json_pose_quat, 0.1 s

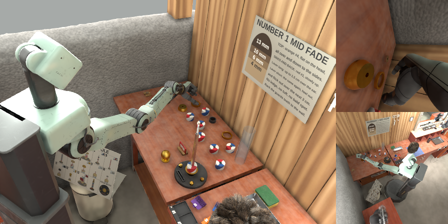R 973 -60 810, 42 -65 -64, 84 54 0, 46, tips 20 11 149, 19 101 150, 8 52 89, -14 48 79. Base. Camera -323 -575 1836, 68 37 -64, 51 -86 5
{"arm": {"position": [0.973, -0.060, 0.810], "rotation": [0.373, 0.432, 0.795, -0.203], "gripper": 0.046, "thumb": [0.020, 0.011, 0.149], "index": [0.019, 0.101, 0.150], "middle": [0.008, 0.052, 0.089], "ring": [-0.014, 0.048, 0.079]}, "base": [0.000, 0.000, 0.000]}

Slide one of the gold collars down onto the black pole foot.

{"arm": {"position": [0.974, -0.061, 0.804]}}
